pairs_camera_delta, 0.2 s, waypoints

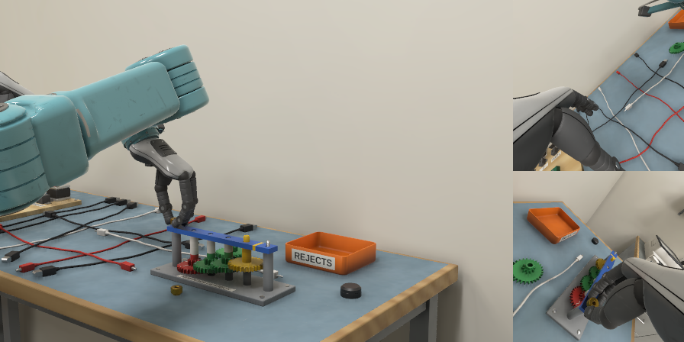R -138 80 1166, 1 98 18, 79 10 -60, 9, tips 16 34 124, 23 59 126, 6 57 125. L -448 -54 1298, 1 98 17, -62 14 -77, 96, tips 15 12 123, 21 -106 124, 4 -106 125. Base. Camera 375, -1 -98 -17

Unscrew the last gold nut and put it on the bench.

R: position x=+1 y=-1 z=+0 rotation rx=-0.2 ry=-28.3 rz=-5.0 grip=-9 thumb thumb_x=+0 thumb_y=+15 thumb_z=-5 index index_x=-1 index_y=-8 index_z=-3 middle middle_x=-1 middle_y=-5 middle_z=-2 | L: position x=+0 y=+0 z=+0 | base forward=+0 left=+0 turn_left=+0.0
